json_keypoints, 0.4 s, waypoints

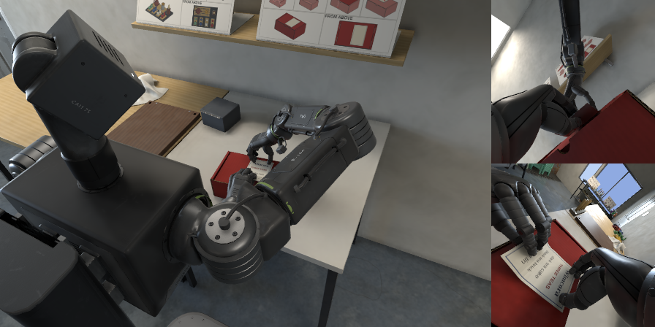R 539 -23 93, 5 0 -100, -10 99 0, 36, tips 12 15 104, 17 63 105, 3 63 105, -11 64 102, -23 66 91. L 453 -35 96, 87 10 -49, -49 -4 -87, 0, tips 13 -35 103, 17 -45 105, 3 -45 104, -10 -45 101, -23 -42 92. Base. Camera -147 -388 817, 62 38 -69, 46 -88 -8
{"right": {"points": [532.8, -23.0, 212.9, 542.0, -50.2, 93.1, 536.2, 5.1, 93.0], "thumb": [12.2, 14.9, 104.4], "index": [17.3, 62.8, 104.8], "middle": [3.4, 63.3, 105.1], "ring": [-10.7, 64.1, 102.5], "little": [-23.1, 65.7, 91.4]}, "left": {"points": [349.0, -47.6, 154.3, 448.2, -35.8, 87.2, 457.9, -34.9, 104.6], "thumb": [12.9, -35.5, 103.5], "index": [17.3, -44.6, 104.8], "middle": [3.1, -45.0, 104.1], "ring": [-9.8, -44.7, 101.4], "little": [-22.7, -42.1, 92.0]}, "base": [0.0, 0.0, 0.000]}

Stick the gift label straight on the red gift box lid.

{"right": {"points": [532.8, -24.1, 206.9, 541.5, -50.6, 87.0, 535.7, 4.0, 87.1], "thumb": [12.1, 15.5, 104.4], "index": [17.3, 63.2, 105.0], "ring": [-10.3, 63.4, 102.5]}, "left": {"points": [346.3, -47.1, 160.2, 445.3, -36.1, 92.3, 455.9, -35.0, 111.5], "thumb": [12.8, -32.2, 103.8], "index": [17.5, -47.9, 105.2], "middle": [3.1, -48.1, 104.5], "ring": [-9.8, -47.2, 101.3], "little": [-22.7, -44.6, 92.0]}, "base": [0.8, 0.7, 0.000]}
